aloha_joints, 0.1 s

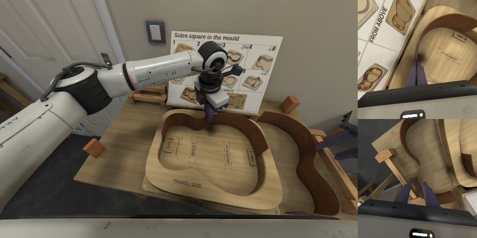R joints 130 105 -115 128 -101 103 -112, 311 -478 125, 14 -15 -98, 71 70 0, 38. L joints 86 -3 -83 73 -99 85 11, 474 -127 94, 8 -18 -98, -90 -43 0, 2. Torso joints 395. Base. Head 0 50. Camera 147 0 479, 64 0 -77, 0 -100 0
[1.493, -0.057, -1.440, 1.267, -1.719, 1.478, 0.184, 0.02, 2.264, 1.838, -2.007, 2.240, -1.761, 1.790, -1.958, 0.30, 0.395, 0.000, 0.000, 0.000, 0.002, 0.878]

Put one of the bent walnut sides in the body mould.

[1.472, -0.054, -1.456, 1.270, -1.735, 1.456, 0.184, 0.00, 2.264, 1.839, -2.007, 2.241, -1.761, 1.790, -1.958, 0.30, 0.395, 0.000, 0.000, 0.000, 0.003, 0.878]
